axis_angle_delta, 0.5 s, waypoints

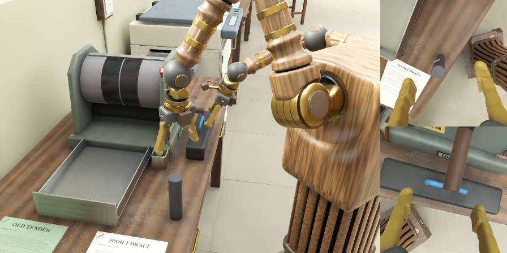R 536 112 113, 30 30 -90, 71 -70 0, 100. L 283 421 244, 7 -1 -100, 0 -100 1, 100. Camera -423 848 793, 71 -48 -51, -56 -83 0

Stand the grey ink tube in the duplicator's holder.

right position: -3.5 -3.5 3.8; rotation: -0.47 0.88 0.06 0.4
left position: -2.3 2.1 -6.1; rotation: 0.06 -1.00 0.05 5.7
